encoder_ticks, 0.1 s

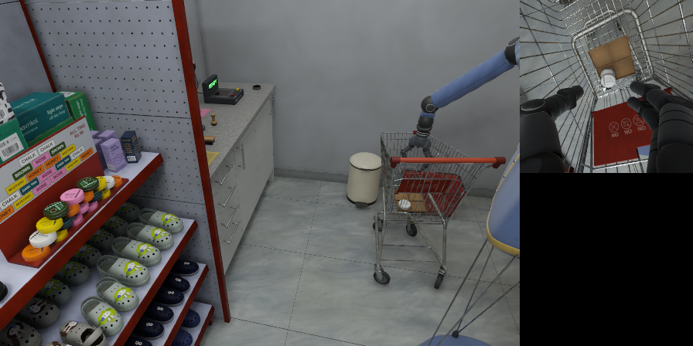R joints 104 74 -148 89 -42 5 -80, 580 -755 731, 5 2 -100, -99 -9 -5, 78, tips 0 -51 176, 15 50 178, -15 50 178. Torso joints 772. Base. Camera 193 1135 1803, 53 -66 -53, -80 -60 -5
3229,2886,366,3057,1565,2104,1137,78,0,-51,176,15,50,178,-15,50,178,772,0,0,2048

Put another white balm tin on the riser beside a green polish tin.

3138,2836,368,3024,1646,2110,1077,78,0,-51,176,15,50,178,-15,50,178,772,0,0,2048
